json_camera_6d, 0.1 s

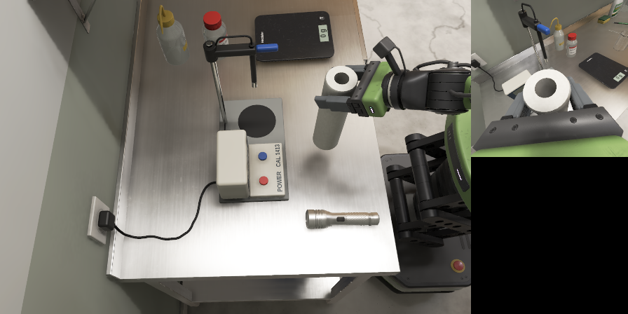R 189 -138 827, -71 -14 69, 49 -81 33, 65. Camera 971, -8 -42 -90
{"arm": {"position": [0.189, -0.138, 0.827], "rotation": [-0.513, -0.574, -0.638, 0.488, -0.807, 0.333], "gripper": 0.065}}

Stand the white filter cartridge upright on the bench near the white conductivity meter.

{"arm": {"position": [0.206, -0.163, 0.854], "rotation": [-0.500, -0.601, -0.623, 0.554, -0.775, 0.304], "gripper": 0.059}}
